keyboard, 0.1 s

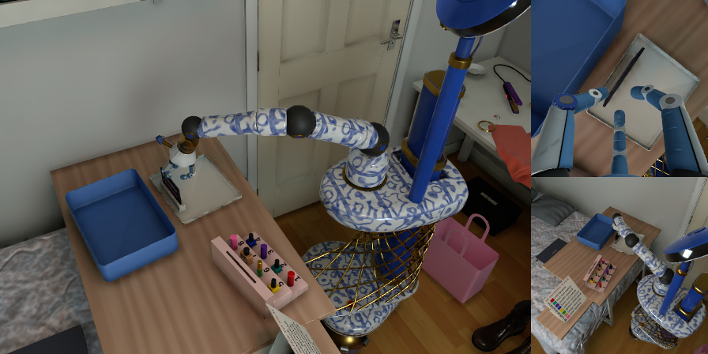R -291 1171 1243, -34 92 19, 75 14 65, 38, tips 0 -27 147, 24 13 147, -23 14 147. Base. Camera 1326, 1 69 72, 100 -2 0

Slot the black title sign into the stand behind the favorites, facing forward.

> a2 f6 w3 e1
